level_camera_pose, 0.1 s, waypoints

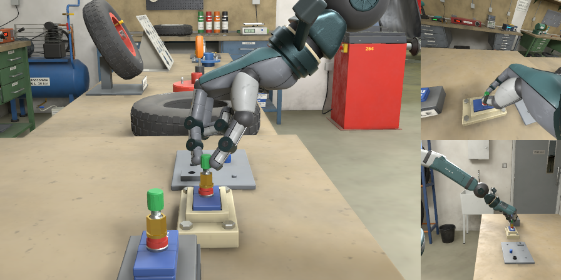R -4 158 513, -28 86 -43, -84 0 55, 2, tips 15 35 124, 16 58 125, 6 45 64. Camera 240, 0 26 96, 100 1 0
R499540378472586457416500555002t500500500i500500500m500500500

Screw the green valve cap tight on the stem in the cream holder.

R499539378495598481402499520007t500496500i500504500m500500502
